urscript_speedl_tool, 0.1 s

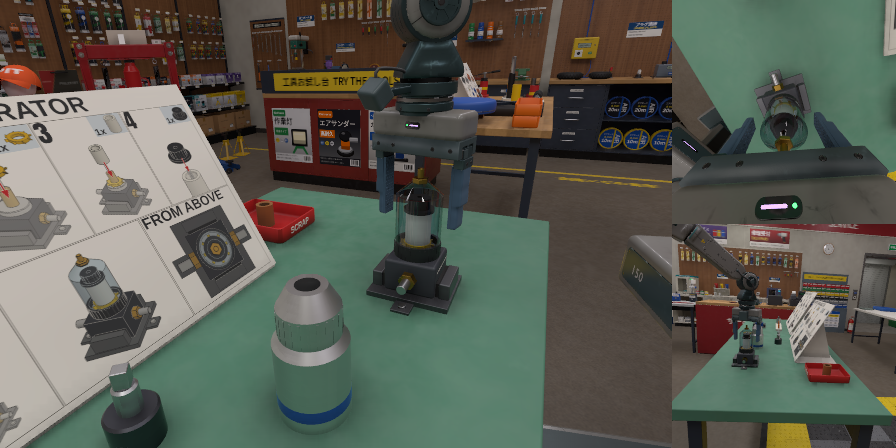R 98 172 458, 0 100 0, -76 0 65, 85. Camera 1085, -1 38 93, 100 3 0

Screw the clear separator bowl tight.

speedl(in_tool([-0.003, 0.003, -0.119, -0.04, 0.02, -0.08]), a=5)
rq_move(58)
